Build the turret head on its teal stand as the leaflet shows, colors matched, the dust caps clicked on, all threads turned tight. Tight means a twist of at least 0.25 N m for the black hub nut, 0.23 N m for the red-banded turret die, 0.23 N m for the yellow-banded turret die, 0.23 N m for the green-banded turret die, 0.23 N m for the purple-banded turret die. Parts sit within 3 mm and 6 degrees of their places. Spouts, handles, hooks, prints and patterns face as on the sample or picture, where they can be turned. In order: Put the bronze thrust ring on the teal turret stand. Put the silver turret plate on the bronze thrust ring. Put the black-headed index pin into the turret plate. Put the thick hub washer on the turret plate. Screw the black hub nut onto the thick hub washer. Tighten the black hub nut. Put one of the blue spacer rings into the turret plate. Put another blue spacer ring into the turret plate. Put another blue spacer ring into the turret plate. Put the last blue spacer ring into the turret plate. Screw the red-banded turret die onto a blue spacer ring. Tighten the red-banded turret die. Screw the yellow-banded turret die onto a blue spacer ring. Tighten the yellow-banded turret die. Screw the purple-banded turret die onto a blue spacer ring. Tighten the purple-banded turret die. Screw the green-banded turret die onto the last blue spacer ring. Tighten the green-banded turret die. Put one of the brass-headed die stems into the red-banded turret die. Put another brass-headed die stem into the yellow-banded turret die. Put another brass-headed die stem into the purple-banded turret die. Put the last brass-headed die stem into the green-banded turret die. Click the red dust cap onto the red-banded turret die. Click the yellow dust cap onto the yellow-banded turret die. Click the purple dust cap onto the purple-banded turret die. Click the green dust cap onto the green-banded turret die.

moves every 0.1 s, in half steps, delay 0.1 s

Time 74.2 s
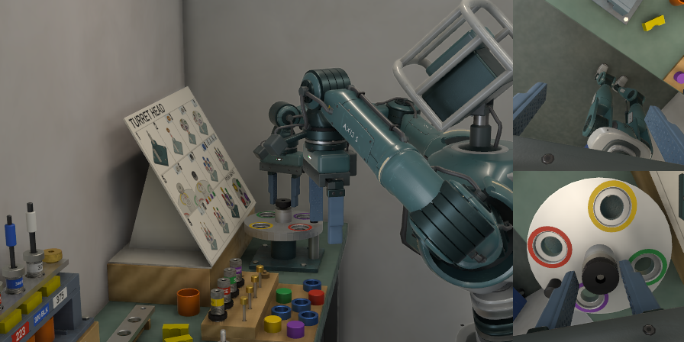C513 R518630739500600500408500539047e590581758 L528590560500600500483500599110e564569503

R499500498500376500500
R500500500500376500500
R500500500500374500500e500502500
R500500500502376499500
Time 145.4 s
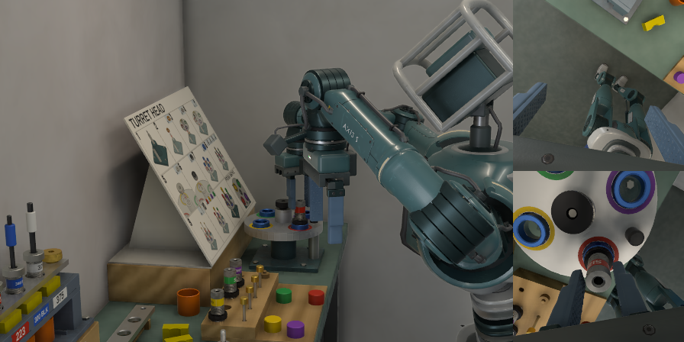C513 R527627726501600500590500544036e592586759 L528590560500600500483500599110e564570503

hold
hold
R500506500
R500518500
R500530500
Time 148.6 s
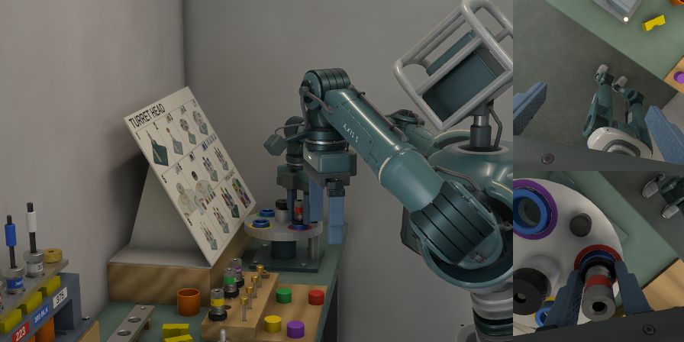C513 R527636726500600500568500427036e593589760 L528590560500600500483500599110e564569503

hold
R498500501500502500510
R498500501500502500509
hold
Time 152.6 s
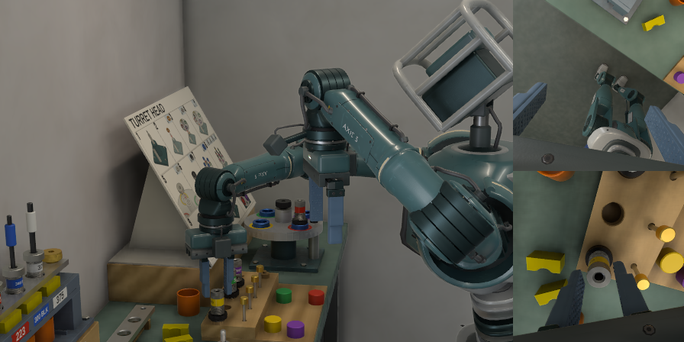C513 R482645632500600500594500534033e532589687 L528590560500600500483500599110e564570503

hold
hold
hold
R500500500500500500482
hold
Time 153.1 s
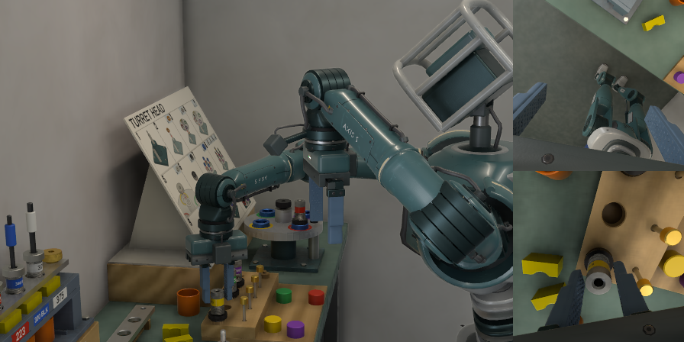C513 R482647632500600500594500534033e532590687 L528590560500600500483500599110e564570503

hold
hold
R500490500
R500472500
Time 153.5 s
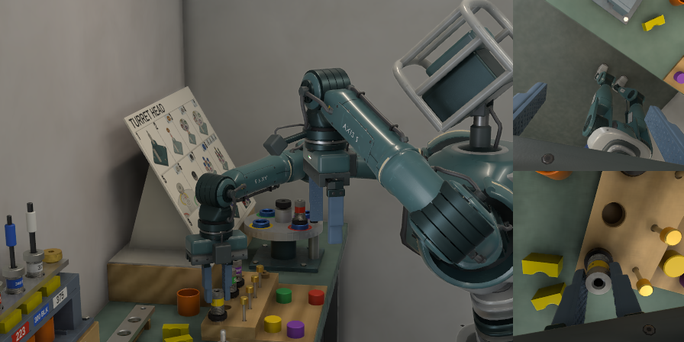C513 R482647632500600500594500534025e532590687 L528590560500600500483500599110e564570503

R501446506500498500500
R505424520500494500500
R510416543500486500500
R514422566500478500500
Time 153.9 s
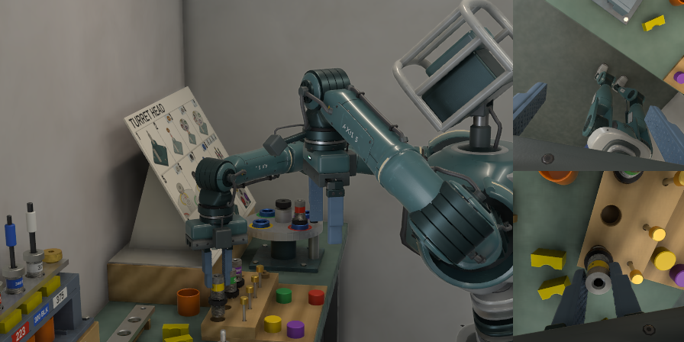C513 R482637633500600500593500536025e533585689 L528590560500600500483500599110e564570503

R519436583500472500500e521460578
R521448594500470500500e525470585
R523460602501466497500
R523472602501464497500
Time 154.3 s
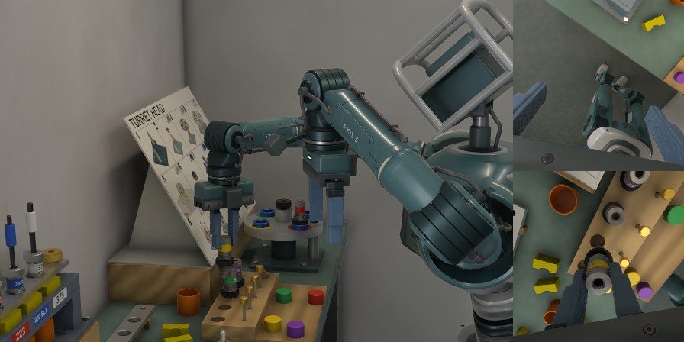C513 R486623650500600499585501553025e537578704 L528590560500600500483500599110e564570503

R523480606502464499500
R523482606500466500500
R523482606500466500500
R522482605502464499500
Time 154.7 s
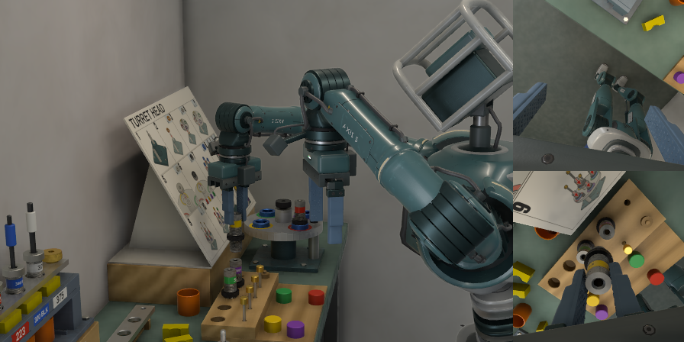C513 R491618672500600499569500573025e544577722 L528590560500600500483500599110e564570503

R523482606502464499500
R524482604502464499500
R525482605500464500500
R523480606500464500500
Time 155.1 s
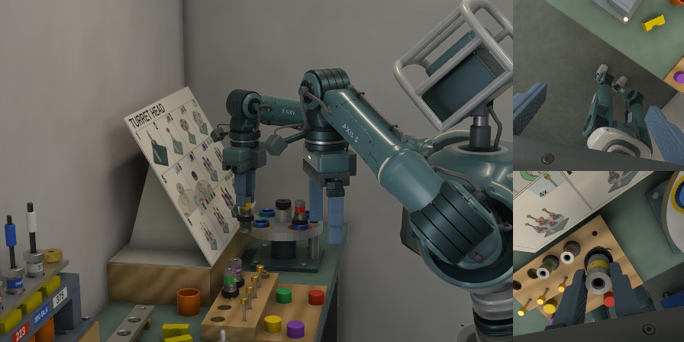C513 R496615694500600500548500588025e554579736 L528590560500600500483500599110e564570503

R522480605502464499500e553490541
R523480606502464499500e556484538
R522490600502466499500e548494533
R519504588502470499500e541506528
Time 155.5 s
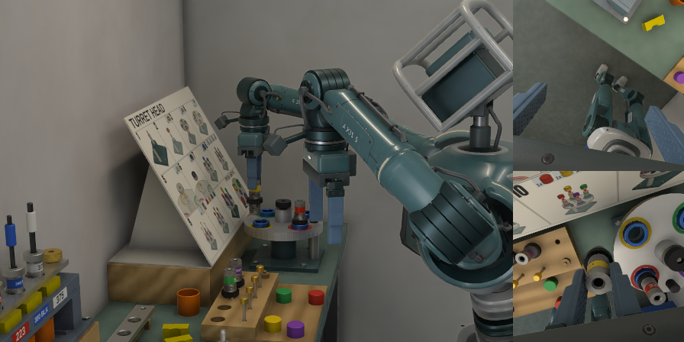C513 R501611716500600500523500597025e566578746 L528590560500600500483500599110e564570503

R513520564500478500500
R506530531500488500500
R503528510
R500514500
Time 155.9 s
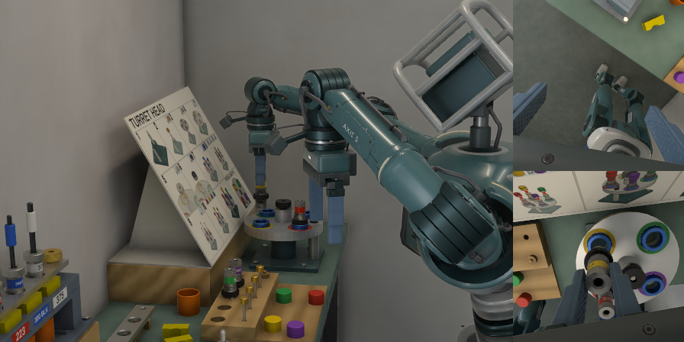C513 R504615730500600500507500600025e573580751 L528590560500600500483500599110e564570503

hold
hold
hold
R499512498
R499526498
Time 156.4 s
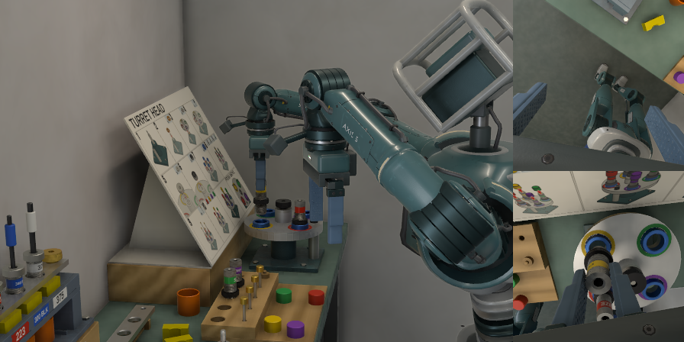C513 R504617730500600500507500600025e573581751 L528590560500600500483500599110e564570503

R500534500
R500532500
R502528499
R502522499
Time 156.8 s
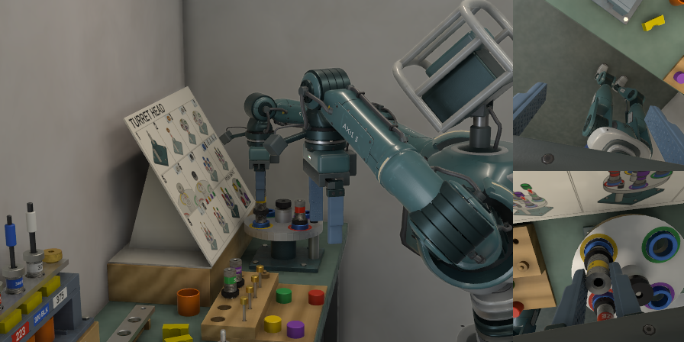C513 R504624730500600500507500600025e573584752 L528590560500600500483500599110e564570503

R500512500
hold
hold
hold
R501498497500548500500
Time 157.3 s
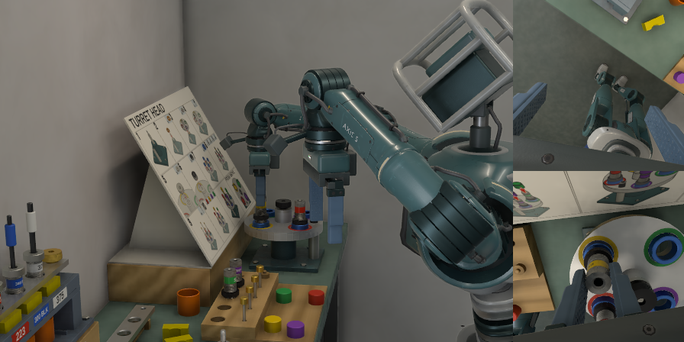C513 R504626730500600500507500600025e574585752 L528590560500600500483500599110e564570503

R501498497500594500500
R501498497500618500500e502490499
R499498498498620501500
R499498498498618501500
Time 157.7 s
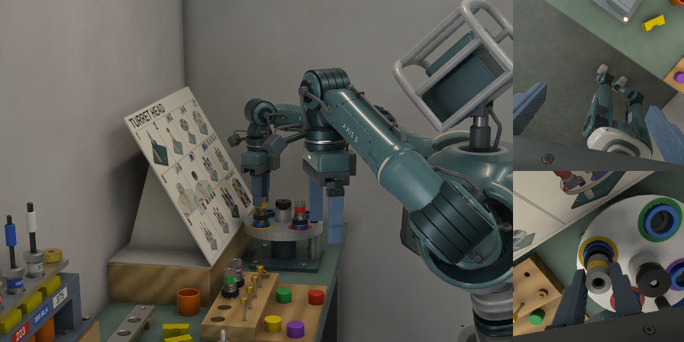C513 R504626730501600500557500582025e574584752 L528590560500600500483500599110e564570503

R499498498498618501500
R499498498499618503500
R499498498499618503500e503494501
R499498498499620503500
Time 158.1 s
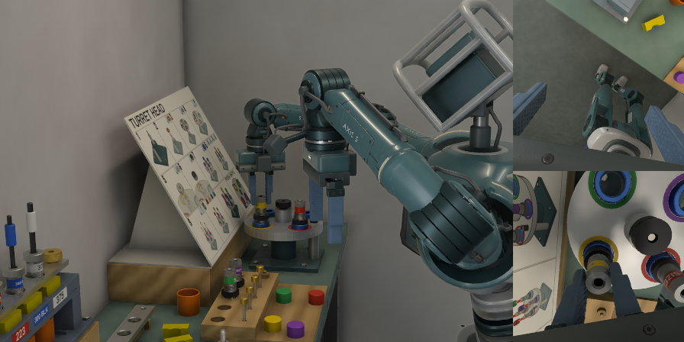C513 R504626730501600500599499511025e574584752 L528590560500600500483500599110e564570503

R499498498499618503500
R499498498499618503500
R499498498499618503500e505494502
R499498498499618503500
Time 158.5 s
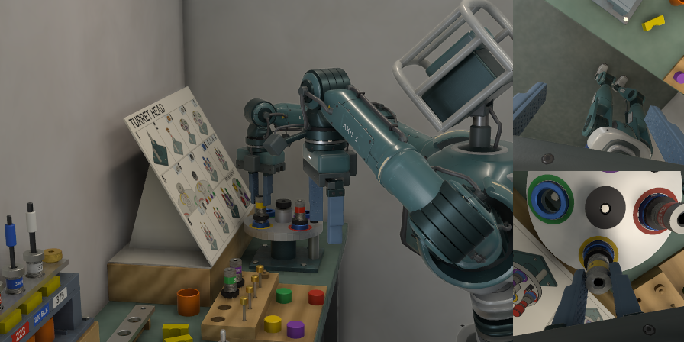C513 R504626730501600500574499432025e574583752 L528590560500600500483500599110e564570503

R499498498499618503500
R499498498501618502500
R499498498501618502500e504492500
R499498498501620502500
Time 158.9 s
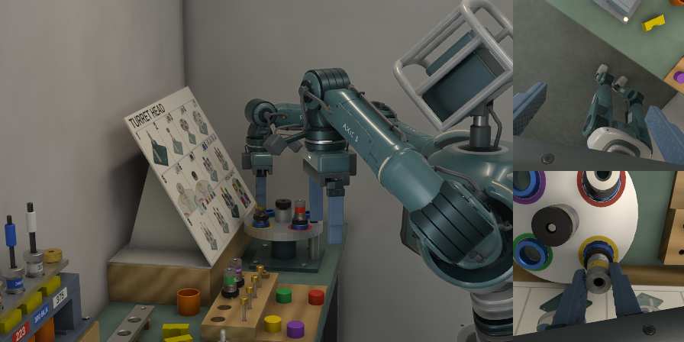C513 R504626730500600499497499400025e574582752 L528590560500600500483500599110e564570503

R499498498501620502500
R499498498501618502500
R499498498500618500500e501488497
R499498498500618500500
